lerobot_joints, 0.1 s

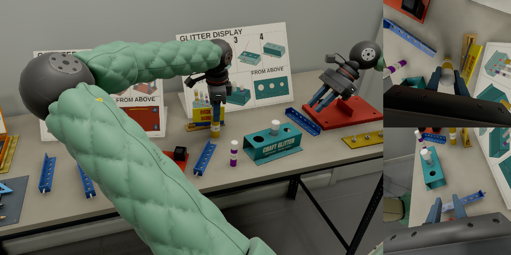R joints 118 80 -111 125 -56 59 -43, 607 -316 97, 13 66 -74, 98 -19 0, 27. L joints 119 23 -115 101 115 -74 133, 739 -18 89, 0 0 -100, 90 -43 0, 29. Torso joints 474. Camera 11 438 679, 72 -36 -60, -47 -88 -3
{"right_j1.pos": 117.9, "right_j2.pos": 80.3, "right_j3.pos": -111.4, "right_j4.pos": 124.9, "right_j5.pos": -56.0, "right_j6.pos": 58.5, "right_j7.pos": -42.7, "right_grip.pos": 24, "left_j1.pos": 119.5, "left_j2.pos": 23.2, "left_j3.pos": -114.5, "left_j4.pos": 101.2, "left_j5.pos": 114.6, "left_j6.pos": -74.2, "left_j7.pos": 133.1, "left_grip.pos": 27, "t1.pos": 474.3}

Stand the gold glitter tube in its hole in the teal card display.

{"right_j1.pos": 118.0, "right_j2.pos": 80.3, "right_j3.pos": -111.4, "right_j4.pos": 124.9, "right_j5.pos": -56.0, "right_j6.pos": 58.5, "right_j7.pos": -42.6, "right_grip.pos": 24, "left_j1.pos": 119.8, "left_j2.pos": 23.3, "left_j3.pos": -114.1, "left_j4.pos": 101.0, "left_j5.pos": 115.0, "left_j6.pos": -74.7, "left_j7.pos": 133.0, "left_grip.pos": 24, "t1.pos": 474.1}
